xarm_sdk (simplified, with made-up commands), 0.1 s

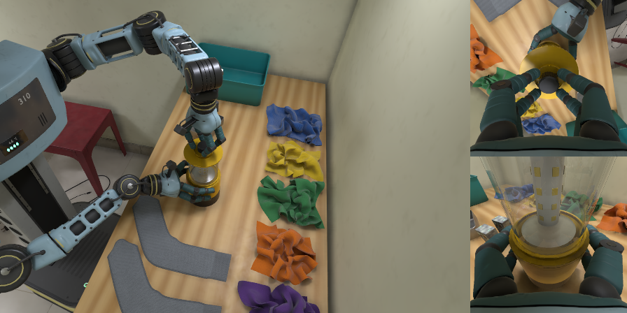R 541 167 76, 68 68 -27, 71 -70 0, 97, tips 18 -56 131, 19 58 131, -19 57 132, -19 -56 132. L 546 170 229, 0 0 -100, -96 29 0, 24, tips 19 20 131, 19 -20 131, -19 -20 131, -19 20 131. Base. Camera 796 -346 847, -19 63 -75, 92 38 8
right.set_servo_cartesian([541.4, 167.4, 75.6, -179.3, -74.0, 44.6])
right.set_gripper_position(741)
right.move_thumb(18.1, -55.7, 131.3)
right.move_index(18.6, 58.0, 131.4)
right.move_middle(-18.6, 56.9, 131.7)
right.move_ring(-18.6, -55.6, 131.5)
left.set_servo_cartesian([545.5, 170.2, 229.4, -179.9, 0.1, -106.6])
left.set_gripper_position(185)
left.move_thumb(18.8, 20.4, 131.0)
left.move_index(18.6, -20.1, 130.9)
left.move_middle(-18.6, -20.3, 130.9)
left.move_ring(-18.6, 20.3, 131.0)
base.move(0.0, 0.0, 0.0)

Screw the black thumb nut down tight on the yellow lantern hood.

right.set_servo_cartesian([541.5, 167.3, 74.6, -178.2, -73.9, 43.6])
right.set_gripper_position(629)
right.move_thumb(17.8, -20.6, 131.3)
right.move_index(19.6, 11.9, 129.4)
right.move_middle(-17.6, 13.9, 129.7)
right.move_ring(-17.6, -13.7, 129.5)
left.set_servo_cartesian([545.4, 171.2, 229.1, -179.9, -0.1, -68.1])
left.set_gripper_position(188)
left.move_thumb(18.4, 20.4, 131.0)
left.move_index(18.6, -20.7, 130.9)
left.move_middle(-18.6, -19.8, 130.8)
left.move_ring(-18.6, 20.3, 131.1)
base.move(0.1, 0.0, 0.0)
